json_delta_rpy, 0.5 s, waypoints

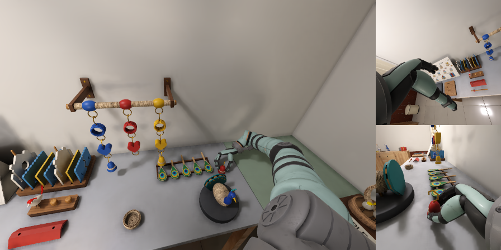R 328 -523 22, -38 61 -69, 85 53 0, 25, tips 13 19 104, 17 55 105, 4 58 105. L 391 199 635, 0 0 -100, -100 0 0, 81, tips 13 10 103, 18 -89 104, 3 -89 105. Base. Head -41 31. Camera 118 -61 601, 58 -57 -58, -66 -75 7

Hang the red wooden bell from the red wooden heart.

{"right": {"position": {"x": 0.3, "y": 1.2, "z": 27.4}, "rotation": {"roll": -0.3, "pitch": -0.3, "yaw": -1.5}, "grip": 0.11, "thumb": {"thumb_x": 0.8, "thumb_y": 9.7, "thumb_z": -2.1}, "index": {"index_x": 0.2, "index_y": -4.6, "index_z": -1.2}, "middle": {"middle_x": -0.1, "middle_y": -4.3, "middle_z": -1.3}}, "left": {"position": {"x": 0.0, "y": -0.1, "z": 0.0}, "rotation": {"roll": -0.1, "pitch": 0.0, "yaw": 0.0}}, "head": {"pan": 0.1, "tilt": 0.0}}
